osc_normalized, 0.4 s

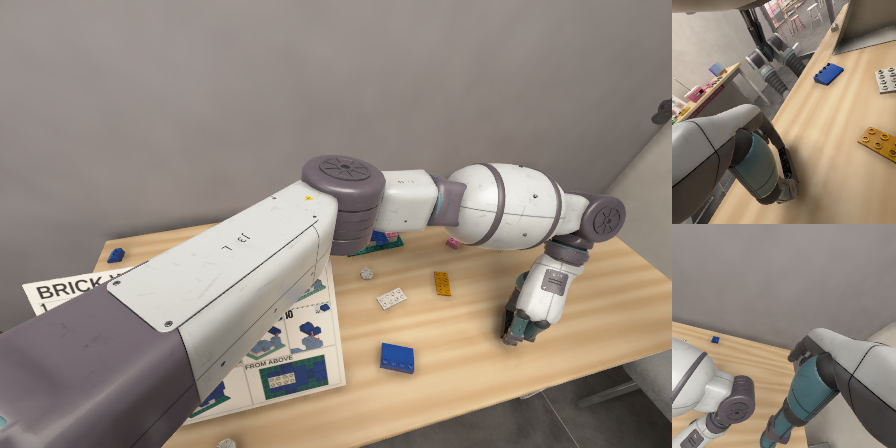R 655 -397 404, 0 0 -100, 100 0 0, 85, tips 21 -14 152, 22 129 153, 9 55 93. L 549 -299 25, 0 -1 -100, 97 -26 0, 36, tips 21 -18 153, 22 -96 154, 9 -54 89. Base. Head 11 46. Camera 226 15 594, 68 13 -72, 19 -98 0

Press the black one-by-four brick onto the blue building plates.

[0.000, 0.000, 0.000, 0.000, 0.000, 0.000, -0.43, 0.000, 0.000, 0.000, 0.000, 0.000, 0.000, 0.000, 0.000, 0.000, 0.031, 0.037, 0.247, 0.000, 0.000, 0.014, 0.64, 0.002, -0.013, -0.008, 0.003, 0.018, -0.007, 0.000, 0.001, -0.024, 0.000, 0.000, 0.000, 0.000, 0.000]
